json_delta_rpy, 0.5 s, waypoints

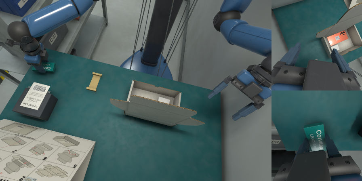R 476 -550 38, 3 -14 -99, 98 22 0, 49. L 555 240 253, 48 -31 -82, -54 -84 0, 94. Base. Camera 765 -68 687, -39 0 -92, -22 97 10

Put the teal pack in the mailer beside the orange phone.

{"right": {"position": {"x": -0.7, "y": 0.3, "z": 25.8}, "grip": 0.48}, "left": {"position": {"x": -0.3, "y": 0.4, "z": 0.1}}}
